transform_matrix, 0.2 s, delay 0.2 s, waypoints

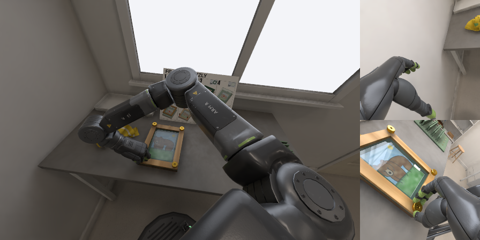R 399 -82 47, 0 0 -100, -62 -79 0, 14, tips 11 29 124, 25 56 126, 6 60 125, -10 41 57, -21 41 52. L 298 407 348, 0 0 -100, -100 0 0, 96, tips 15 12 123, 21 -106 124, 4 -106 125, -13 -107 122, -28 -104 102. Base. Head -36 41. Camera 109 -48 542, 55 -45 -71, -59 -81 6
right matrix: 0.787 -0.617 -0.004 0.399 -0.617 -0.787 0.004 -0.082 -0.005 -0.001 -1.000 0.047; gripper: 0.014; thumb: 0.011 0.029 0.124; index: 0.025 0.056 0.126; middle: 0.006 0.060 0.125; ring: -0.010 0.041 0.057; little: -0.021 0.041 0.052
left matrix: 0.000 -1.000 0.000 0.298 -1.000 0.000 -0.001 0.407 0.001 0.000 -1.000 0.348; gripper: 0.096; thumb: 0.015 0.012 0.123; index: 0.021 -0.106 0.124; middle: 0.004 -0.106 0.125; ring: -0.013 -0.107 0.122; little: -0.028 -0.104 0.102
base: 0.000 0.000 0.000
head: -0.630 0.707

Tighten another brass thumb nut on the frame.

right matrix: 0.709 -0.705 -0.003 0.399 -0.705 -0.709 0.003 -0.082 -0.004 0.000 -1.000 0.048; gripper: 0.001; thumb: 0.021 0.056 0.114; index: 0.021 0.040 0.119; middle: 0.006 0.046 0.119; ring: -0.010 0.042 0.056; little: -0.021 0.041 0.051
left matrix: 0.000 -1.000 0.000 0.298 -1.000 0.000 -0.001 0.408 0.001 0.000 -1.000 0.348
base: 0.000 0.000 0.001
head: -0.627 0.706
